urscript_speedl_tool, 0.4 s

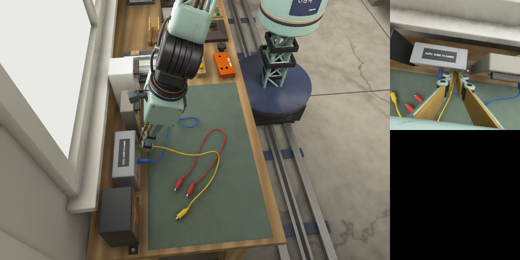R -148 739 480, -34 94 -4, -10 0 99, 12. Base. Camera 1546, 0 82 58, 100 0 0

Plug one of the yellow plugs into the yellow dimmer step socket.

speedl(in_tool([-0.005, -0.001, -0.002, 0.00, -0.02, 0.02]), a=5)
rq_move(216)
set_base([0.000, 0.000, 0.000])
